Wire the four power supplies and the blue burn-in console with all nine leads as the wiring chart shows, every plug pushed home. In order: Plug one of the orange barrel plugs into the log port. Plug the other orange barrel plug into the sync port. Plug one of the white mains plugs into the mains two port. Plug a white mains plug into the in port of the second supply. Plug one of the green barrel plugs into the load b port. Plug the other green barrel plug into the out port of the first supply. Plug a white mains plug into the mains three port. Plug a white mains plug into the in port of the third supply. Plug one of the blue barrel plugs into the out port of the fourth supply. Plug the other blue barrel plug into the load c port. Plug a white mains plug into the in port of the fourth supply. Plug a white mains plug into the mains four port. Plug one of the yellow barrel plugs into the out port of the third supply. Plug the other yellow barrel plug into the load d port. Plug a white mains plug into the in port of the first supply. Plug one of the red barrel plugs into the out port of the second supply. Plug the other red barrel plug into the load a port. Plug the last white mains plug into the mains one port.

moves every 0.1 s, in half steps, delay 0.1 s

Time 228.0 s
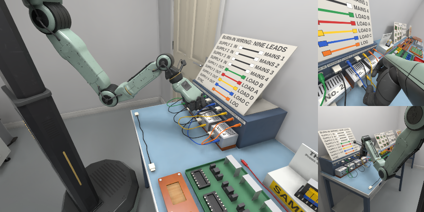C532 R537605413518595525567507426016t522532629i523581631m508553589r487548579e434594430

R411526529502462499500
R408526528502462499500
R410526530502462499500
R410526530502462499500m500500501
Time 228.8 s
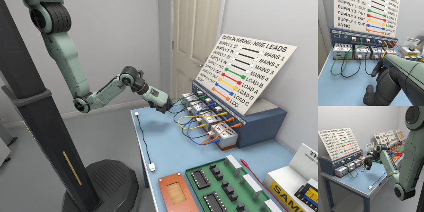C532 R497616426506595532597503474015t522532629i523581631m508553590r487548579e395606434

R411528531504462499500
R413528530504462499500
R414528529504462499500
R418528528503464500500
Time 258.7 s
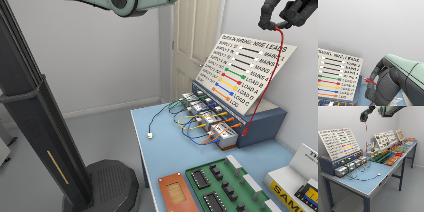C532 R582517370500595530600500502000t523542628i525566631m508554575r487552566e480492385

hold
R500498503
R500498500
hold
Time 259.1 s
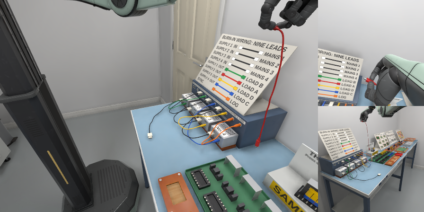C532 R582517371500595530600500502000t523542628i525566631m508554575r487552566e480492385

hold
R500500503
R497500503
R483498502499504498500
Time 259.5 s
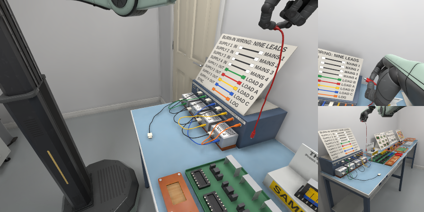C532 R582516371500595530600500502000t523542628i525566631m508554575r487552566e480491385

R466496500500508497500
R453496503500508494500t502511496i503489493m500500501r500500501
R447494506500508494500t502513494i503487491
R443494507500510494500t502516492i502484489
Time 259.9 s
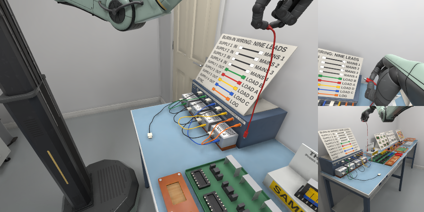C532 R576516371504596529600497497000t523542628i526566631m508554575r487552567e476503386

R438494508500512494500t502519490i501482487
R431494509500512494500t503521489i504480486
R427496510500512494500t503522488i505479485
R424502513500514494500
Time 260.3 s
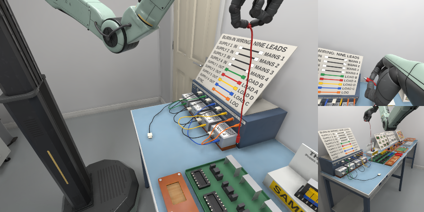C532 R563515372512595528599491488000t523543628i525566631m508554575r487552567e467519388

R422508514500516494500
R419518519500516494500
R416530528499518493500
R416544535498520494500
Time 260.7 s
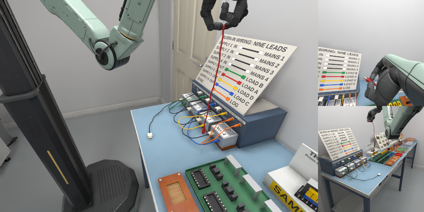C532 R546516376522594525596485476000t523543628i525566631m508554575r487552567e456534392

R422554538498520494500
R433568539499520496500
R446582536500520500500
R464590528503518503500
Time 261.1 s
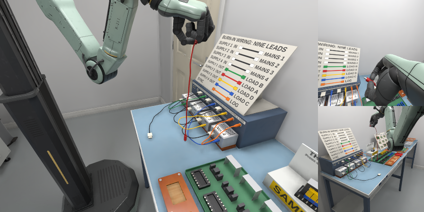C532 R529528383531593519589478461000t523543628i525566631m508554575r487552567e438552404

R481596524502514506500
R494600521502514506500t502519490i504480486
R500602518504516507500t502516492i504483488
R504600523505516509500t501513493i503485490r500500499
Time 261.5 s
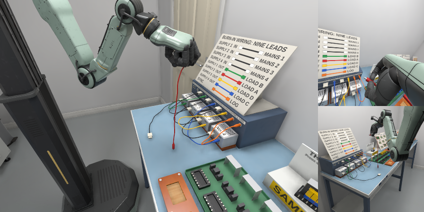C532 R524549389531594517584482449000t523543628i525566631m508554575r487552567e422561416

R506598529505518509500t502516492i504483488
R507596536506524510500t502518491i504481487
R508592543508528512500t503520489i505480485r500500501
R509588548509530511500t502521488i505479484
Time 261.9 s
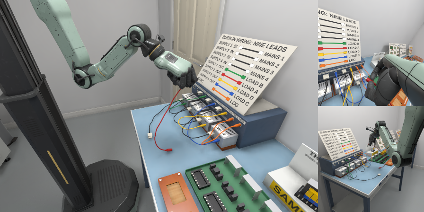C532 R525572395526595517577491436000t523543628i525566631m508554575r487552566e413564423

R510586549512530511500
R510586549512530511500
R510586549513532510500
R510586549515532508500
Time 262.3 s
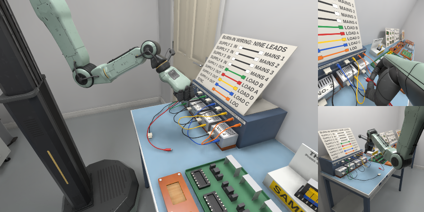C532 R527592406522596520560503420000t523543628i525566631m508554575r487552567e412564427

R510588549514530507500
R516586547514526507500
R524586540512522505500
R528576536510518502500
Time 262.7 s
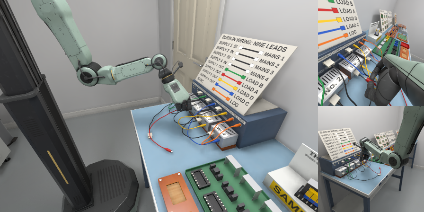C532 R530611417521594525540515409000t523543628i525566631m508554575r487552568e416563429

R527566532507514502500
R522548531506510500500
R513530534t502523487i505478485
R505514525502502499500
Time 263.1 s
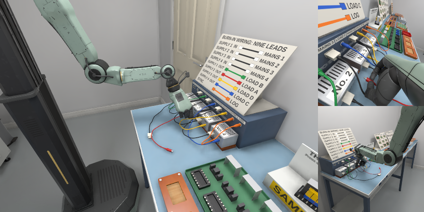C532 R536626425523593529529522407000t523543628i525566631m508554575r487552568e424561431

R501504510t502521488i505479486
Rt502517490i504482489m500500499r500500499
R500500497t501513493i503486492m500501498r499501498
Rt500511495i502488494m500500499
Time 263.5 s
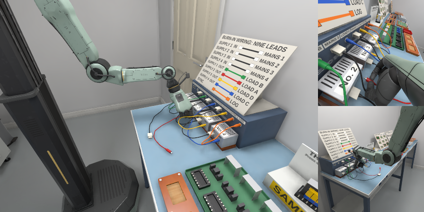C532 R536628428523593529528522407000t523543629i525566631m508554575r487552567e425561432

Rr500499500
Rm500499501r500499501
hold
hold
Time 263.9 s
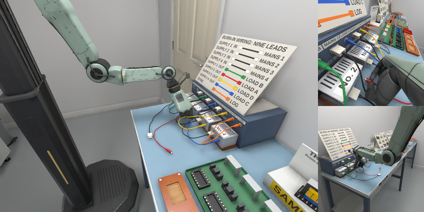C532 R536628428523593529528522407000t522543629i525566632m509554574r486552566e425561432

hold
R506500500497500505500
R511502501495500510500
R514502501493500511500t502513493i503486492m500500501
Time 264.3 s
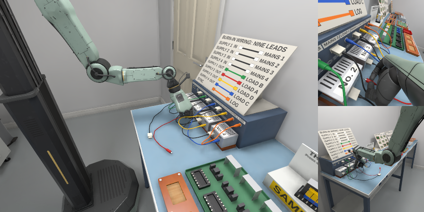C532 R537629428522593528527522406000t522543629i525566632m509554575r486552567e427560432

R514502501495502510500
R513500502497500505500
R510500502
R507500502
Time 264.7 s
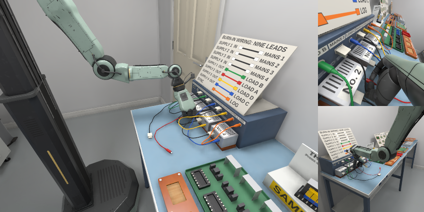C532 R540629428516596525526520405000t522543629i525565632m508554576r486552567e434557434

R507498502
R508498503
R508500503t502515493i503485491
Rt502517491i503483489
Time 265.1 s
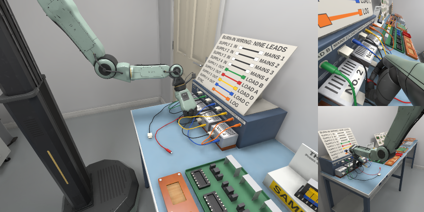C532 R541629428515596524526520406000t522543629i525566632m508554576r486552567e435556434

R503498503t503519489i504481487
Rt503522488i503479486
Rt504524486i504477484
Rt504525485i505476483
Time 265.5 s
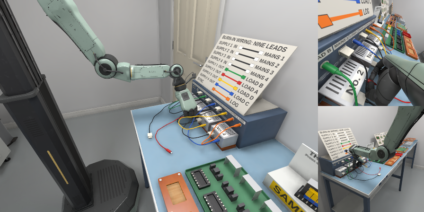C532 R541629429516596524526520405000t522543629i525566632m508554576r486552567e436556434

R504500502i505476482
R508500503500502500500
R511498507500504500500
R515498508500504500500
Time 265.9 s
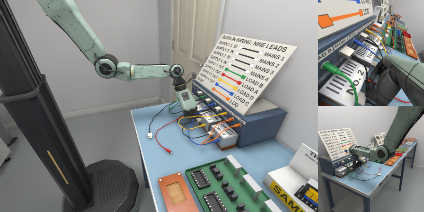C532 R541629429516596524525520405000t521544629i525566632m508554576r486552567e436556434

R518496511500504500500
R520496511502504499500
R520496511
R518498508
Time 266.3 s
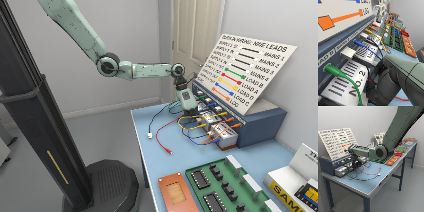C532 R543629430516596524522520404000t521544629i524566632m508554576r486552567e439555435

R515498508499500498500
R512498505
R507498502500498500500
hold
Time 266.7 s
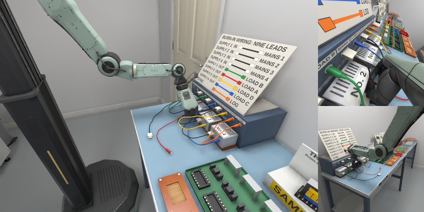C532 R543629430517596523521520404000t520544629i524566632m508554576r486552567e439554435

R507500502500498500500
hold
R507500502
hold
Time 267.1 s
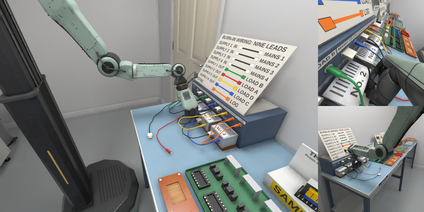C532 R543629430516596524522520405000t521544629i525566632m508554576r486552567e439555435

R503498500t504517490i504483488m500499503r501499503
R500498497t502504497i501498495m500499507r501497507
R500498497t501494499i499509498m500497510r500499509
R497494497t501492501i499510499m500500505r500499507
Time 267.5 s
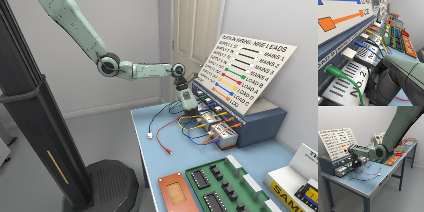C532 R543629429516596524522520405000t521543629i525567632m509553579r487550570e438555435

R488484495t501492501i499510501m499500503r500499506
R477474491t500497500i499503500m499501505
R467460486499506498500
R459450480499514498500i500499500
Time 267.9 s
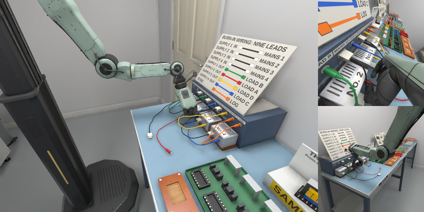C532 R541625428516596524522520405010t522536629i523577630m508552587r487548579e435557434

R460440471497522497500
R463434463495530497500
R467448455493536495500
R467468446493538495500
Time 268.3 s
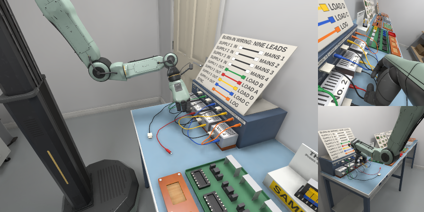C532 R532612422523596518507517402009t522536628i523577631m508552590r487548580e427560433

R462496438493536498500
R461514430492536499500
R463522426490538498500
R463524426490538498500
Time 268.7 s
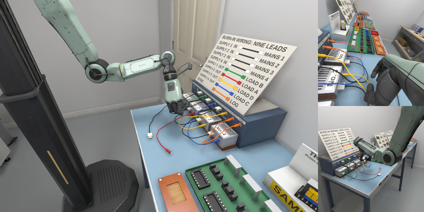C532 R524610408529595506480512403009t522536628i523577631m508552590r487548580e424561431

R462526428492536499500
R463526429492536499500
R464530433492538499500
R464534439492536499500
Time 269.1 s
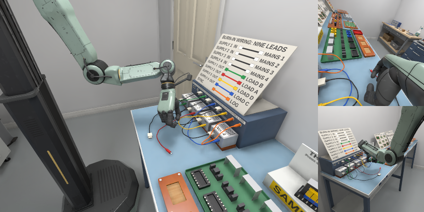C532 R516615391530595491453507412009t522536628i523577631m508552590r487548580e424561428

R464538446490536501500
R467540452490534501500
R474544464493526501500
R481544474496520501500
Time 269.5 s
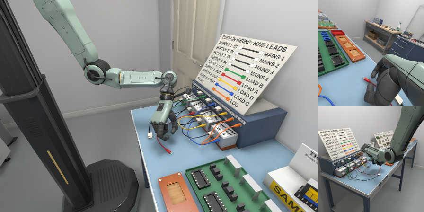C532 R508624377526594477431502428009t522536628i523577631m508552590r487548580e427560426

R490526488
R496508495500504500500
R497500500
hold
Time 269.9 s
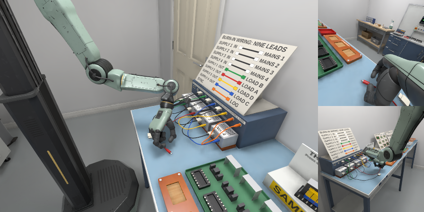C532 R505630374524593473424500435009t522536628i523577631m508552590r487548580e429559424

R500502500
R502512493
R502522487498500501500
R500528487
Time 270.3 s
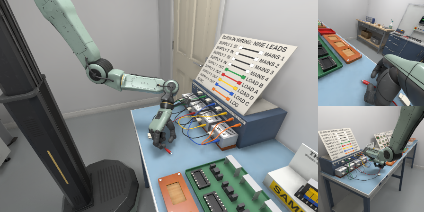C532 R505631373524593473424500435009t522536628i523577631m508552590r487548580e430559424

R501528492
R502524496
R500518500
hold
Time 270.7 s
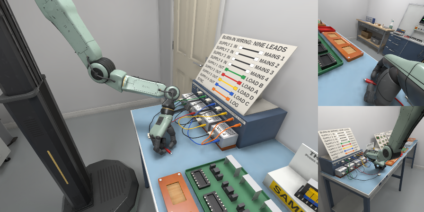C532 R505637371523593472424499435009t522536628i523577631m508552590r487548580e433557423

hold
R500500500
hold
Rt500501500i500498500
Rt500504500i500495500
hold
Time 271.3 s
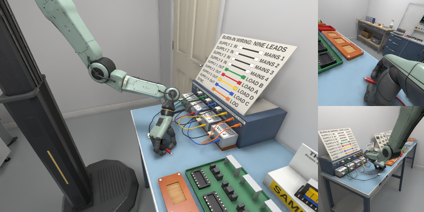C532 R505638371523593472424500435009t522536628i523576631m508552590r487548580e433557423

Ri501495500
Ri501495500
Rt500501500i501495500
Rt500503501i500495500
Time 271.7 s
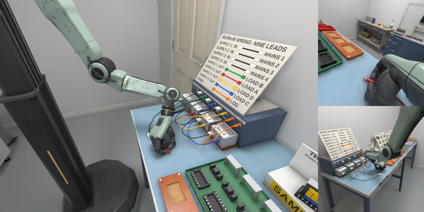C532 R505638371523593472424500435002t522540628i524570631m508552590r487548580e433557423

Rt500500501i500499500
Rt501507496i501492495m500500498r500500498
Rt502516491i503485490m500499496r500500496
R500498500t503522487i505480486
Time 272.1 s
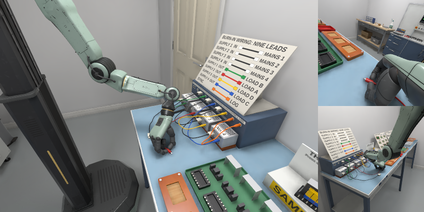C532 R505638371523593472424500435000t522541629i525567631m508552589r487548579e433557423

R501482504500498500500m500500496r500500496
R503466510500496500500t503522487i503479486m501500496r500500497
R510452523498490501500t503519490i504482489m501500496r500500497
R516444537498484504500t503518491i504483490m500500496r500501497
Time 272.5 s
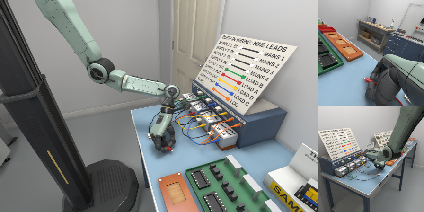C532 R506635372524593473425500434000t522543628i525566630m508552584r487548574e431558424

R521438553498478504500t503520489i504481488m500500496r500501497
R526436564498472504500t504522487i505479486m500500496r500501497
R529436570498468504500m500501497r500501497
R528440576495468504500
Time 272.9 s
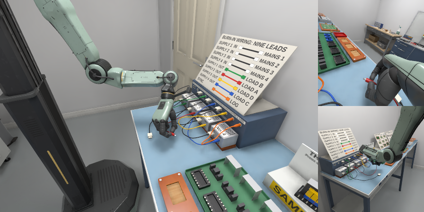C532 R510621383525594476437497422000t522543628i525566631m508552579r487549570e427560428

R530450585495468504500m500502498r500501498
R530462590498468504500
R531474595497468503500
R529480599497468503500
